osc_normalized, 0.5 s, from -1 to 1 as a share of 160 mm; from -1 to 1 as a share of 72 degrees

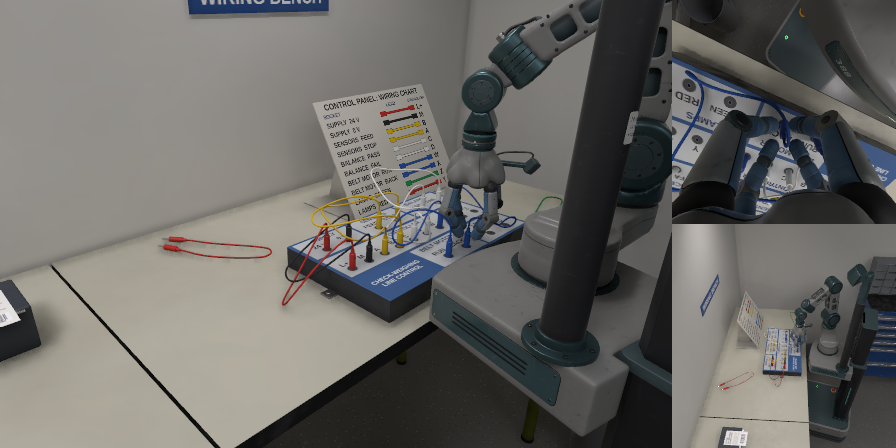R 285 -18 907, 0 0 -100, 12 99 0, 26, tips 0 -22 157, 22 0 158, 0 23 158, -23 0 158. Base. Camera -371 663 1317, 79 -46 -41, -50 -86 0

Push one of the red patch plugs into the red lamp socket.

[-0.001, -0.001, 0.212, 0.000, 0.000, 0.000, 0.65, 0.000, -0.008, 0.002, 0.010, 0.000, 0.000, 0.000, 0.010, 0.001, -0.011, 0.000, 0.000, 0.000, 0.000, 0.000]
